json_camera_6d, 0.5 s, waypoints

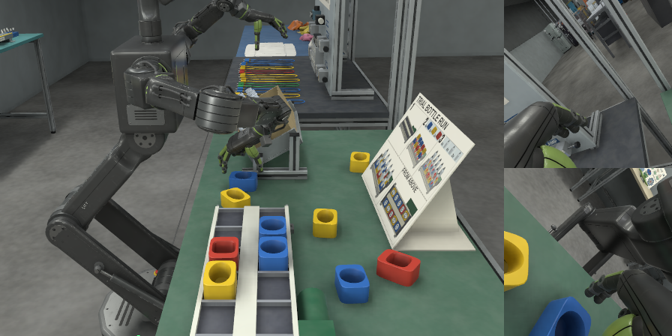R -29 1 1507, 6 76 65, -99 -3 13, 90, tips 15 -6 124, 24 99 126, 7 100 126, -10 40 66, -21 39 59. L 71 -471 1912, 32 83 46, -90 42 -14, 96, tips 15 12 123, 21 -106 124, 4 -106 125, -13 -107 122, -28 -104 102. Base. Camera 654, -2 -92 -39
{"right": {"position": [-0.029, 0.001, 1.507], "rotation": [-0.115, 0.652, -0.749, -0.991, -0.028, 0.128], "gripper": 0.090, "thumb": [0.015, -0.006, 0.124], "index": [0.024, 0.099, 0.126], "middle": [0.007, 0.100, 0.126], "ring": [-0.010, 0.040, 0.066], "little": [-0.021, 0.039, 0.059]}, "left": {"position": [0.071, -0.471, 1.912], "rotation": [0.311, 0.365, -0.878, -0.896, 0.421, -0.142], "gripper": 0.096, "thumb": [0.015, 0.012, 0.123], "index": [0.021, -0.106, 0.124], "middle": [0.004, -0.106, 0.125], "ring": [-0.013, -0.107, 0.122], "little": [-0.028, -0.104, 0.102]}, "base": [0.000, 0.000, 0.000]}

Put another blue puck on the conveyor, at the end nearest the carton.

{"right": {"position": [-0.027, 0.029, 1.518], "rotation": [-0.120, 0.651, -0.750, -0.991, -0.031, 0.132], "gripper": 0.092, "thumb": [0.015, -0.007, 0.125], "index": [0.024, 0.099, 0.126], "middle": [0.007, 0.100, 0.126], "ring": [-0.010, 0.040, 0.066], "little": [-0.021, 0.039, 0.059]}, "left": {"position": [0.071, -0.471, 1.913], "rotation": [0.311, 0.368, -0.876, -0.895, 0.423, -0.140], "gripper": 0.096, "thumb": [0.015, 0.012, 0.123], "index": [0.021, -0.106, 0.124], "middle": [0.004, -0.106, 0.125], "ring": [-0.013, -0.107, 0.122], "little": [-0.028, -0.104, 0.102]}, "base": [0.000, 0.000, 0.000]}
